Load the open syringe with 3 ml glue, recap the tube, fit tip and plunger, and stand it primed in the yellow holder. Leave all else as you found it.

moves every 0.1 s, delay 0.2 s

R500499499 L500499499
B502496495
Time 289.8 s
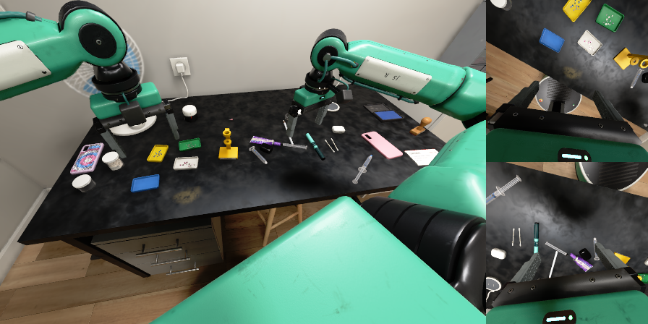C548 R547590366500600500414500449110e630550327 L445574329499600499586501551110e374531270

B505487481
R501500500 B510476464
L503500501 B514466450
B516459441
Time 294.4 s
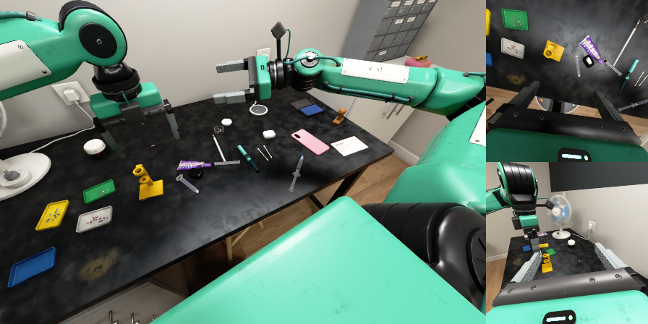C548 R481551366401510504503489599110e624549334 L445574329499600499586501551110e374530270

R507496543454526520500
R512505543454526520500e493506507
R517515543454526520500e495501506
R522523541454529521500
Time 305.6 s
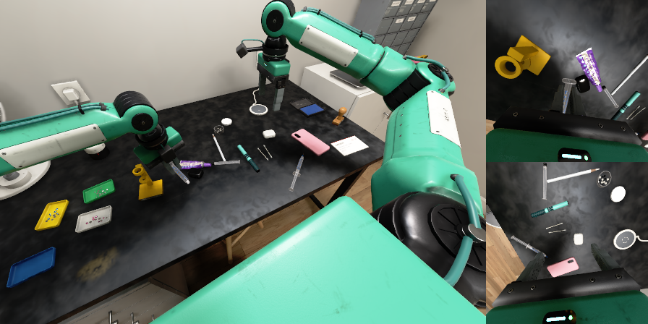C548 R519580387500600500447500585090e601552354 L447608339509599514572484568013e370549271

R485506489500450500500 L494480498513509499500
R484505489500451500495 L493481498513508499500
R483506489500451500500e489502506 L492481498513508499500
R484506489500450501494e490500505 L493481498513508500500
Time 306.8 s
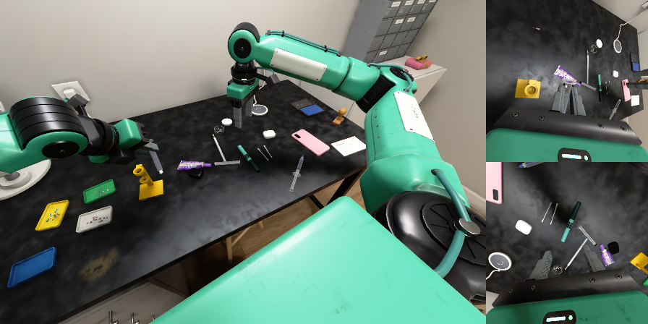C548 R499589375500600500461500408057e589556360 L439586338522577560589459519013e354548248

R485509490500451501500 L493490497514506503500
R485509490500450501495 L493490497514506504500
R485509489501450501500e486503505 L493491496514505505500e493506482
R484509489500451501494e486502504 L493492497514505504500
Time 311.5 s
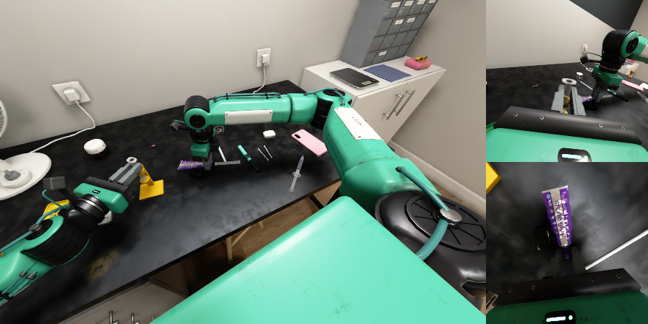C548 R469625358500600500512500599020e561572366 L427595333529508595596499471013e350593211

hold
R501499500500500500493
hold
hold
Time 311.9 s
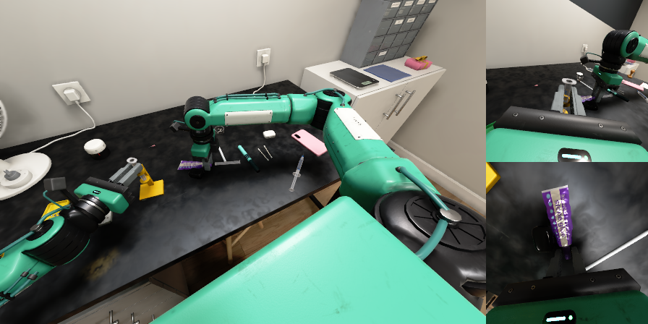C548 R469625358500600500512500599020e561573366 L427595333529508595596499471013e350593211

R500499499500500500495
hold
R501499499500500500495
R501499500500500500504
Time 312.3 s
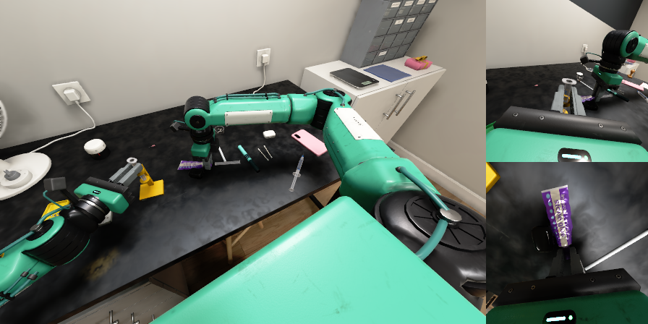C548 R469625358500600500512500599012e561572366 L427595333529508596596499471013e350593211

hold
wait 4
R501499499500500500490 L501500499500501500519
hold
hold
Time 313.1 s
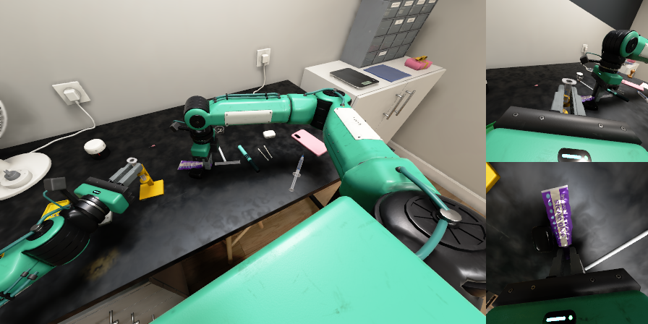C548 R469625358500600500512500599012e561572366 L427595333529508596596499471013e350593211

hold
R500496499 L500499498
R500490499 L499499495
R500481498500504501500 L497498489
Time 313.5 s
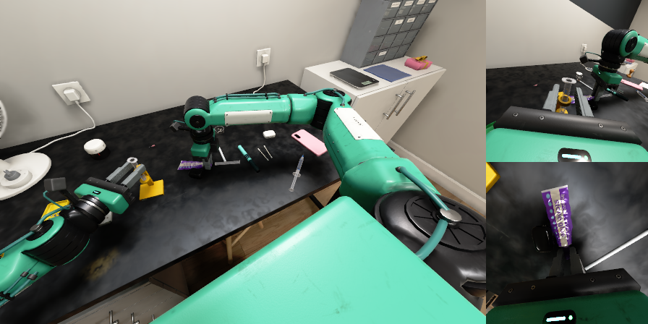C548 R469625358500600500512500599012e561572366 L427596333529508595596499471032e350593211

R499472497498511501500 L495497482500500500503
R497468495496521502500 L495493480500500502504
R495470492494533502500 L497486483499501505500
R495473491492541502500e500493501 L500476488498502510500
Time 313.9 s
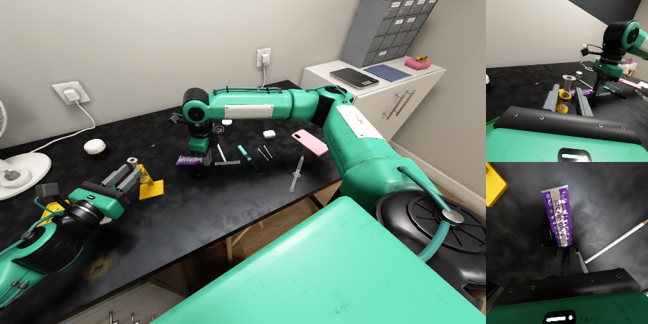C548 R468618357499600499520502598012e561570366 L425595329529508595596499471032e349592205

R494474490490545502500e502492501 L502466493498504515500
R494475490489545501500 L504462495498505517503
R493476490488545499500 L505461496497506518500
R493477490487544498500 L504463496497506519500
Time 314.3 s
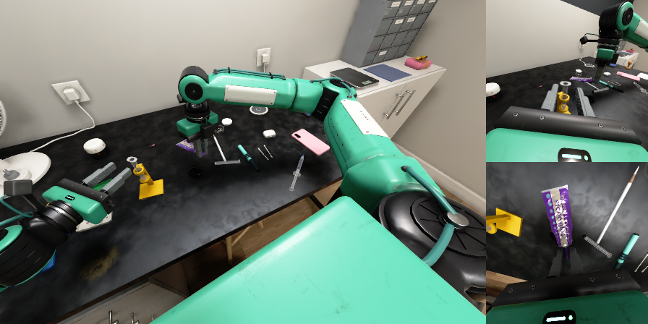C548 R466604354492599489571513570012e561565367 L425585323531515594594512467036e345576203

R494478489486544497500 L504465496498507518500
R494480489485543495500 L505467496498508517500
R494480490484543494500e499493500 L505468496498508518500
R494481490484543493500e502491500 L505470496498508518504e507453499
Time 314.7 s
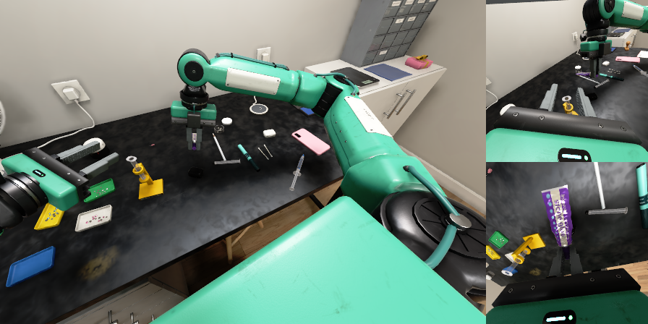C548 R462594350483596479598519506012e562563367 L426569322534527590583536458039e344551205

R494483490483542492500e501494500 L506473496498509517500
R494484490481541491500e501495500 L506476496498510517500
R494484490480541490500e502494500 L505477496498511517500
R494485490480540488500e502495500 L505480495498511517503e506483500
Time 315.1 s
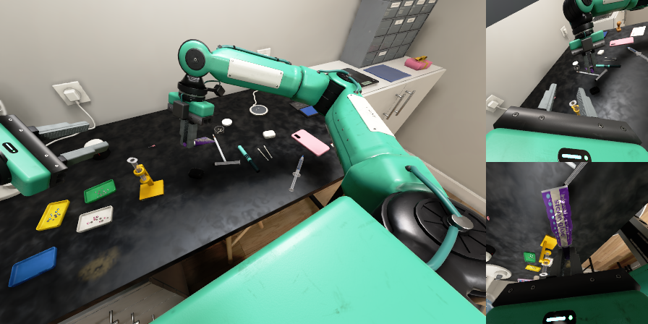C548 R459588345475592469581502442012e562562367 L428559320536540584565555447043e347532204

R494486490479540487500e502495500 L505482495499511517500e508483501
R493487490478538487500e503495500 L504485495499512516500e505487501
R494488490478537486500 L505486495499513516500e505488506
R494489490477536485500 L505489495498513515500
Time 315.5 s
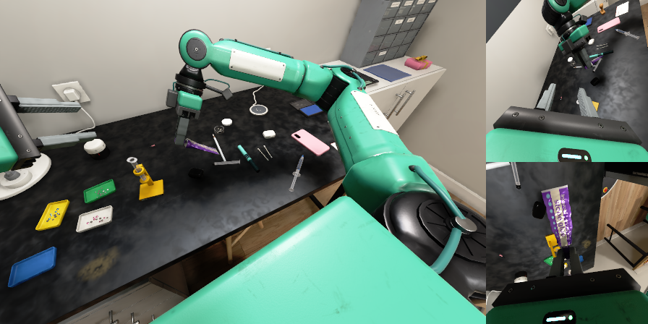C548 R456581341468585459531469410012e564558367 L429550318538551577539567437046e351520203

R494490490476536484500 L505490495498513515500
R494492490475535483500 L504494495499514515504
R494492490474534482500 L504495495499514514500
R494493490473533481500e503494499 L504497494499514514500
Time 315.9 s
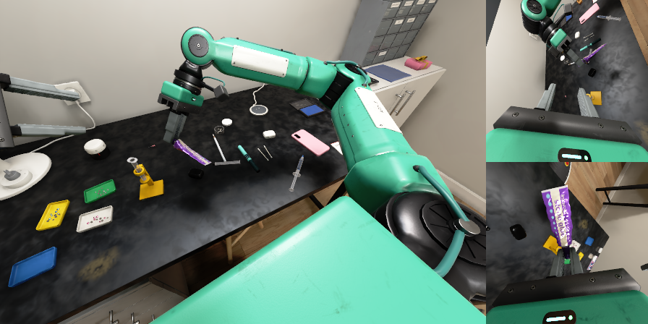C548 R453577337460577451472439426012e565556367 L431545317539562568509571430046e352516206

R494493490472532480500 L505499494499515514500
R494495490471530479500 L504501495499515512500e502498512
R494496490471529478500 L504504495499516512500e502498512
R494497491471528478500 L504507497499514511503
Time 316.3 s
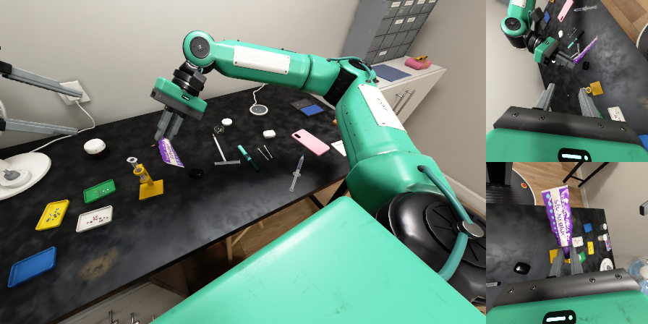C548 R450573332453566442424436488012e567553366 L433544314539573557475568431050e353515211

R494498490470527477500 L505509499499512508500
R495499491472524478500e501497500 L507512502499508505500
R495499493476520481500e501495499 L508515506499504503500
R497500494482514486500e500498500 L510517508e503502515
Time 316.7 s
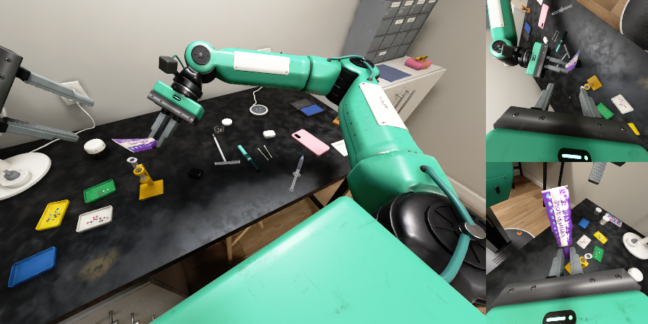C548 R447573329448557436414467540012e568552366 L434547313538579548453562437053e354515215

R499500497490507493500e499501500 L509518510e503500515
R500498498497502498500 L509517510
R501500499 L509518509
R500499499500500500500 L507514508
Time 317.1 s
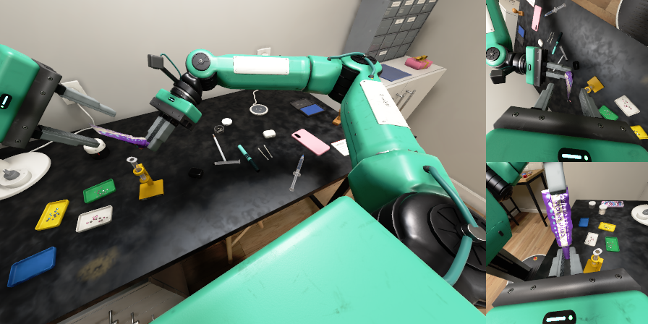C548 R445573327445550433422499563012e568550366 L438554317538580546450560438053e355514222

L505509505
L503504502
L502501500
R501499499
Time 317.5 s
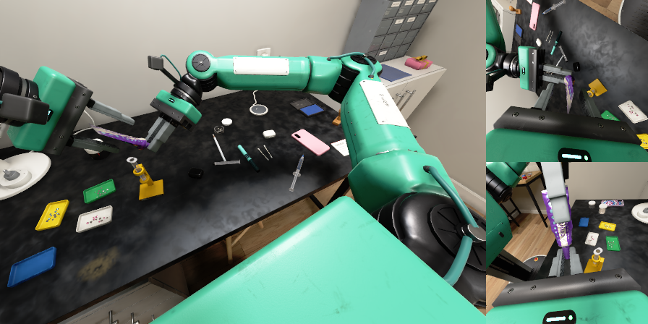C548 R445573326445549433423500563012e568550366 L441561321538580546450560438053e356515227

hold
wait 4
L502500498501500500484
L503502498501500500476
L504503498
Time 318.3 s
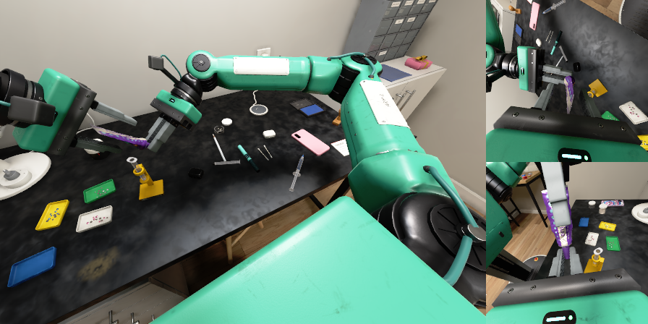C548 R445573327445549433422500563012e568550366 L441561321538580546450560438053e356515228

L504504498
L503504499
L502503500
L502501500
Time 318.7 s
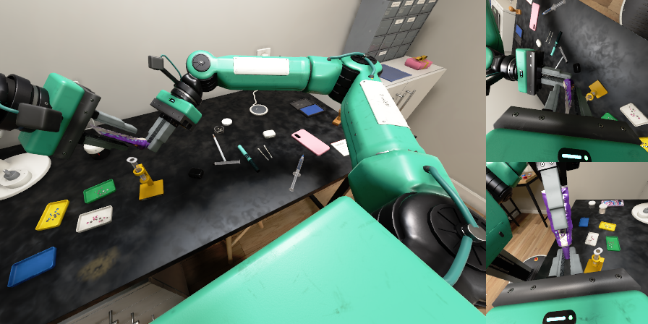C548 R445573327445549433422500563012e568550366 L442563321538580547450561438029e356515228

hold
hold
L500500499500500500482
hold
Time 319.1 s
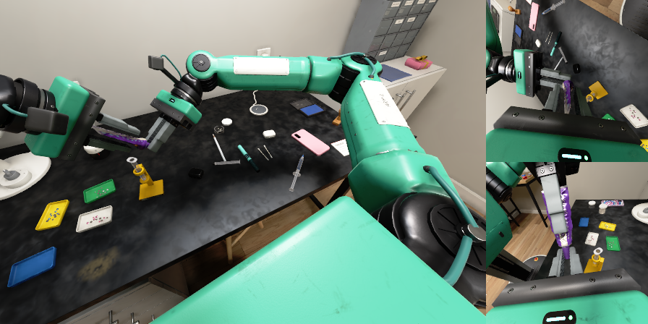C548 R445573327445549433422500563012e568550366 L443564321538580547450561438029e356515229

L500499499
hold
hold
hold
L501499499496492495500e502495500
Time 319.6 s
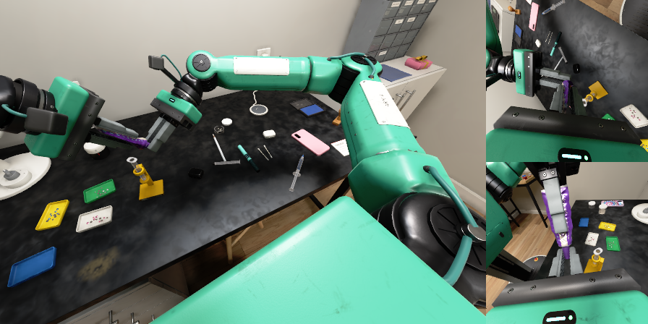C548 R445573327445549433422500563012e568550366 L443564321538580547450561438015e356516229

L501499499491482489500
L501499499486471483500
L501499499482463478500e506488498
L501499499480460476500
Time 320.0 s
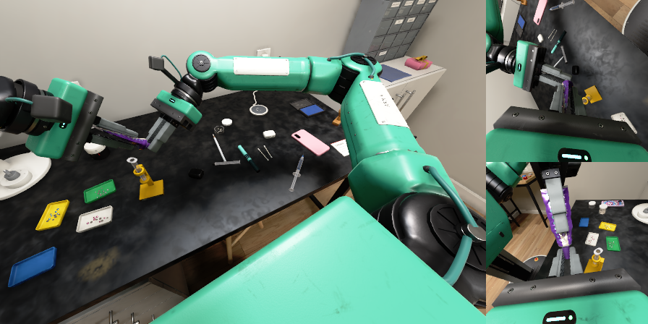C548 R445573327445549432422500563012e568551366 L443564321538580547477557421015e357513228

L501498499480460476500e508485497
L501499499481460475500
L501499499480459475500e509483496
L500499499480460475500
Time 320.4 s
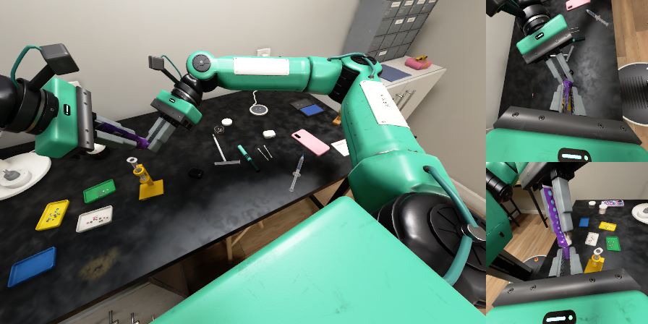C548 R445573327445549432422500563012e568551366 L443564321538580547539532414015e360508227

L501499499480460476500e512482497
L501499499480460476500
L501498499481460475500e514480496
L501499499481460475500
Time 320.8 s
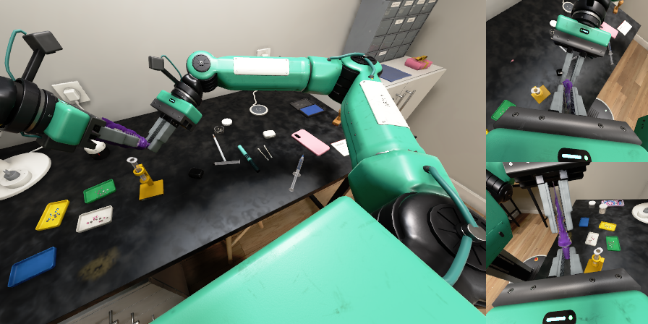C548 R446573327445549432422500563012e568551366 L443564321538580546590481460015e366497224

L501499499480460475500
L501499499480460475500e508492500
L501499499481461476500e502500501
L501499499485468481500e497505503
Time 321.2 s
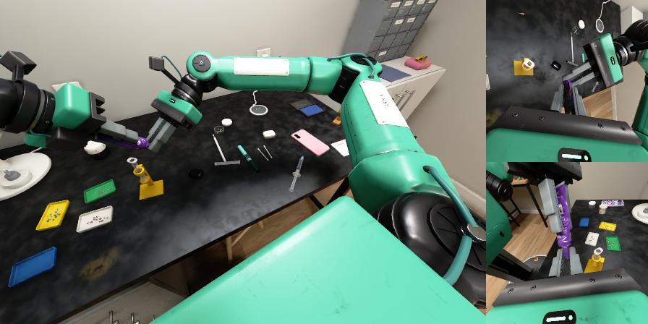C548 R446573327445549432422500563012e568551366 L443564321538580546580446527015e372490222

L501498499490478486537
L501499499495488492500
hold
L501499499
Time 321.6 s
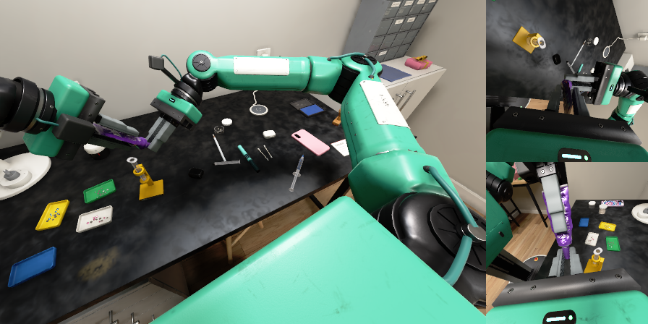C548 R445573327445549433422500563012e568550366 L443564321538580547551440561044e372490222

L500499499501502501500
L500499499504509505500
L500499499508518510500
L500500499514528517500
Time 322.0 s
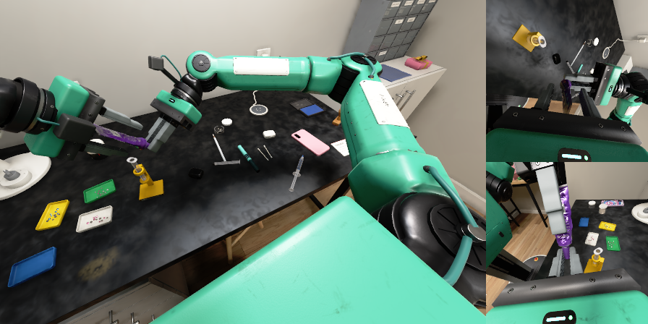C548 R445573327445549433422500563012e568550366 L443564321538580547553440559052e372490222

L500500499518536522500e485520507
L501499499519540524500
L501499499520541525500e486521507
L500500499520540524500
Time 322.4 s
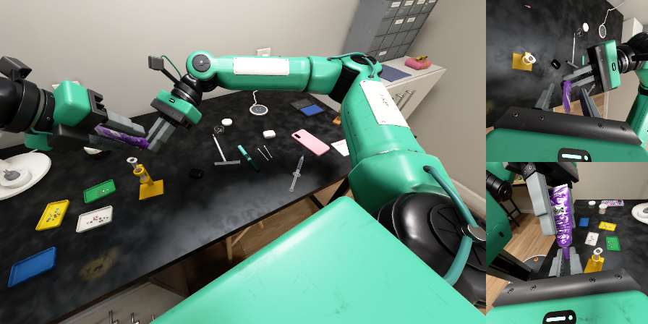C548 R445573327445549433422500563012e568551366 L443564321538580547586451513052e367497223

L500500499520540524500e489519506
L500499499519540524500
L501499499520541525500e492517507
L501500499520541525500
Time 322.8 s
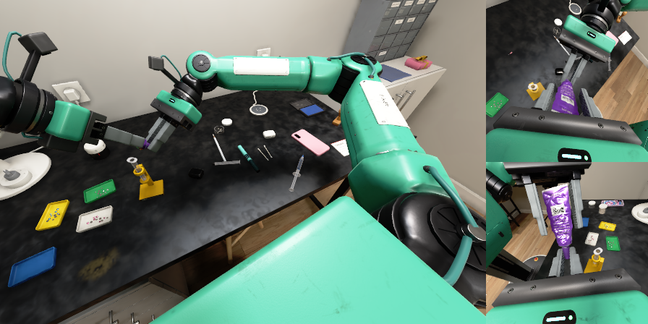C548 R445573327445549433422500563012e568550366 L443564321539580547585490448052e361506226

L501499499520540524500e493515506
L500499499520540524500
L500500498520540524500e495514505
L500500499520540525500
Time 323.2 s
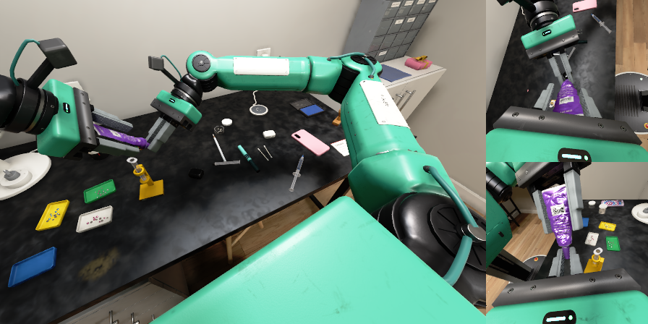C548 R445573327445549433422500563012e568551366 L443564321539580547533535412052e358513228

L501499499519539524500
L501499499515532519500e497509504
L500500499511523513500
L500499499507512508500
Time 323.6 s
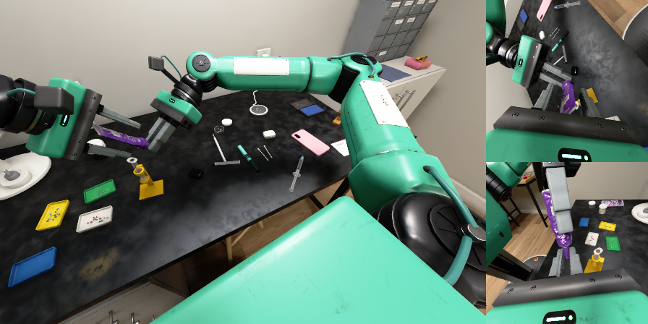C548 R445573326445549433422500563012e568550366 L443564321538580546466559427052e355519230

hold
L501499499500500500500
L501499499500500500460
L501499499500500500500
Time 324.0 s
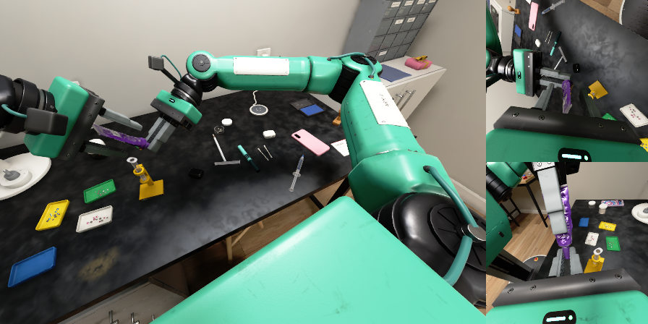C548 R445573327445549433422500563012e568550366 L443564321538580547449560438052e355520230

hold
hold
hold
hold
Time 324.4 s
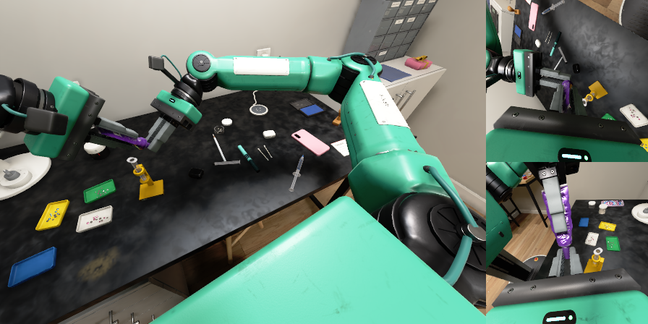C548 R445573327445549432422500563012e568551366 L443564321538580547449560438015e355520230

L500500499496492495500
L500499499491482489500
L500499499486471483500e503492498
L501499499482463478500
L501499499481460476500e505488497
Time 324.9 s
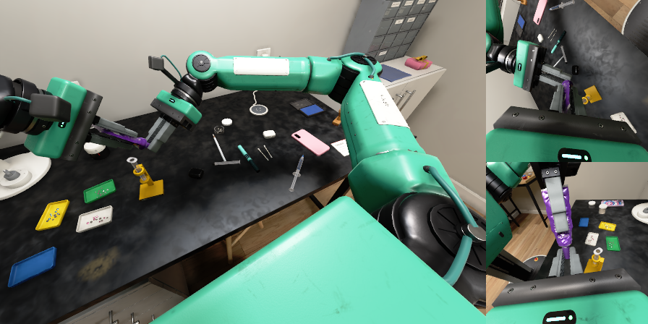C548 R445573327445549433422500563012e568550366 L443564321538580547470559425015e355519230

L501499499480460476500
L501499499480460475500e506487497
L500499499480459475500
L501499499480459475500e507485497
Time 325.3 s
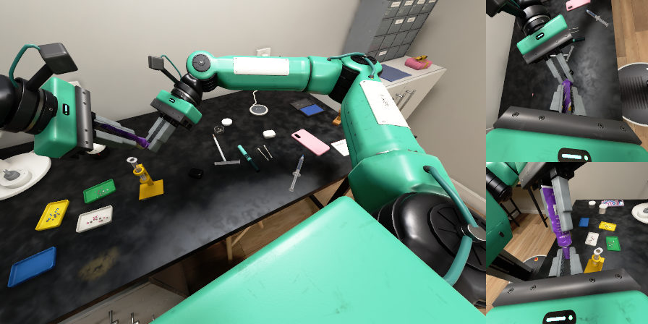C548 R446573327445549432422500563012e568550366 L443564321538580547546527416015e358512228

L501499499480460476500
L501499499480460476500e508485497
L501499499481460476500
L501499499481459475500e510483496
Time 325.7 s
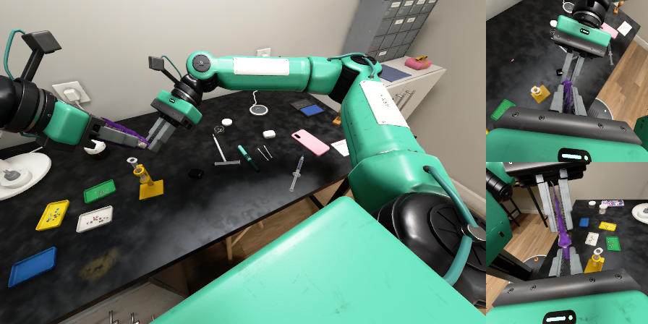C548 R446573327445549432422500563012e568551366 L443564321538580546587487452015e360507226

L501499499480460475500
L501499499480460475500e513482497
L501499499481461476500
L502499499485468481500
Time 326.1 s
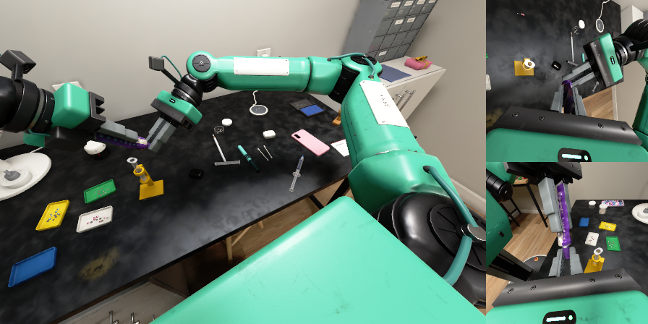C548 R446573327445549432422500563012e568551366 L443564321538580546580446527015e367497223

L501499499490477486537e510488499
L501499499495488492500
hold
hold
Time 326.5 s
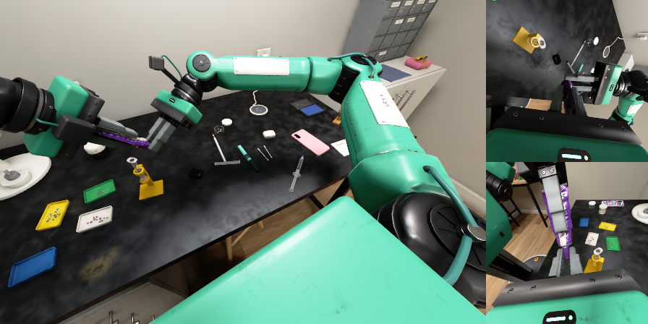C548 R445573327445549433422500563012e568551366 L443564321538580547552440561027e370492222

L500499499501502501500
L500499499504509505500
L500499499509518511500
L500500499514528517500e489515505
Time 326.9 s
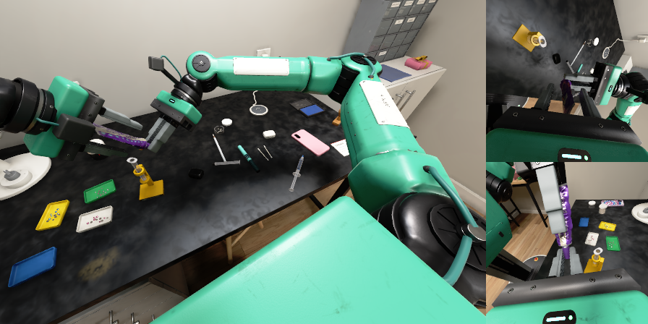C548 R445573327445549433422500563012e568551366 L443564321538580547553440559052e371492222

L501500499518536522500
L501499499519540524500
L500499499519541525500e486521507
L499500499520540524500
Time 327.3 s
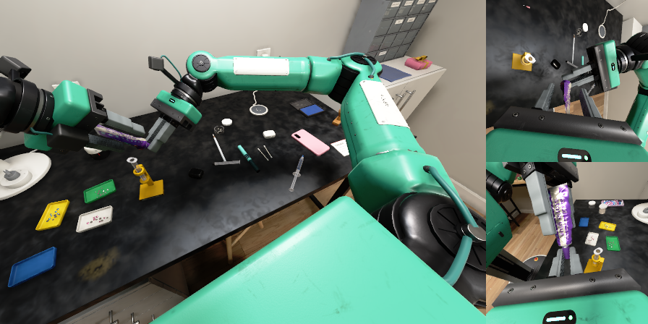C548 R445573327445549433422500563012e568550366 L443564321538580547586451513052e366498223

L501500499520540524500e490518506
L501499499519540524500
L501499499520541525500e492516506
L500500499520540524500
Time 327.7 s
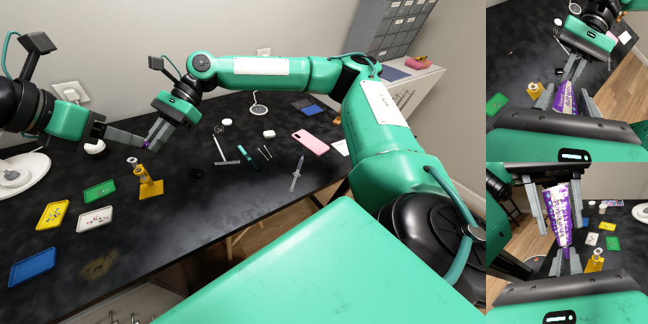C548 R445573327445549433422500563012e568550366 L443564321539580546584490447052e361506226

L500500498520540525500e493515506
L500499499520540525500
L501499499520541525500e495513505
L501500499519540524500
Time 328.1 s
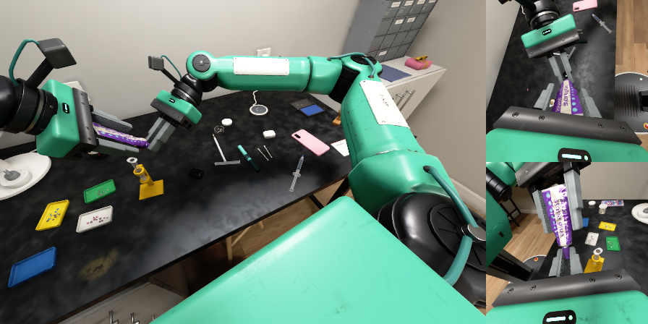C548 R445573327445549433422500563012e568551366 L443564321538580547533535413052e357513228

L500499499519539523500e496512504
L500499499516532519500
L500499499511522513500
L501499499506512507500
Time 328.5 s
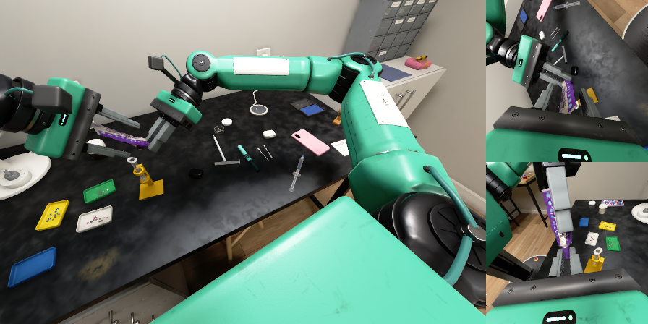C548 R445573326445549433422500563012e568550366 L443563321538580547465559427052e355519230

hold
hold
L501500499500500500468
hold
